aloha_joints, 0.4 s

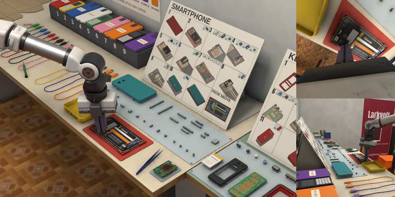R joints -51 103 106 120 87 69 82, 662 -49 25, 2 -1 -100, 51 -86 2, 3. Torso joints 620. Camera -233 -897 949, 67 49 -56, 57 -82 -5
[-0.885, 1.794, 1.847, 2.091, 1.525, 1.201, 1.437, 0.03, 0.620]

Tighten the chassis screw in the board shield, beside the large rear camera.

[-0.899, 1.786, 1.844, 2.097, 1.529, 1.205, 1.968, 0.05, 0.619]
